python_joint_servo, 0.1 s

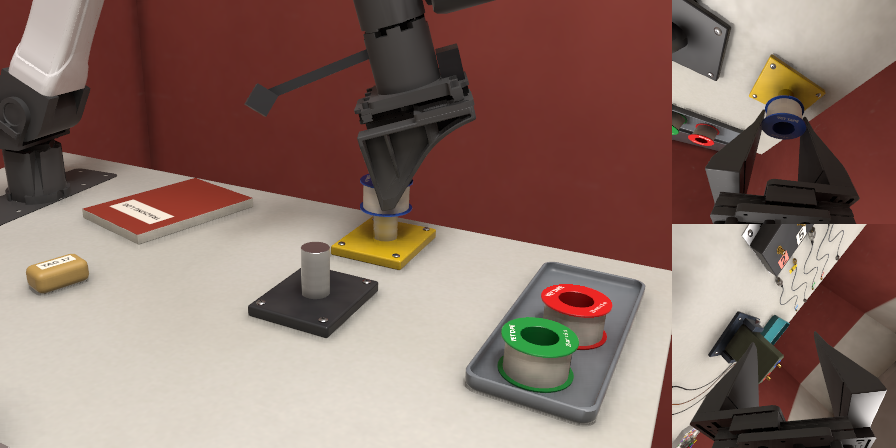R joints -39 -46 150 30 48 15, 284 -324 119, 83 19 -52, 23 74 64, 75. L joints -3 27 85 52 94 13, 474 324 58, 27 9 -96, -29 96 1, 48. Camera 674 -270 271, -36 86 -37, 92 39 1
right.servo_j([-0.684, -0.804, 2.626, 0.532, 0.836, 0.254])
right.gripper.move(0.075)
left.servo_j([-0.051, 0.466, 1.490, 0.904, 1.647, 0.229])
left.gripper.move(0.048)

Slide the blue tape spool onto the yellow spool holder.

left.servo_j([-0.052, 0.470, 1.500, 0.888, 1.647, 0.229])
left.gripper.move(0.044)
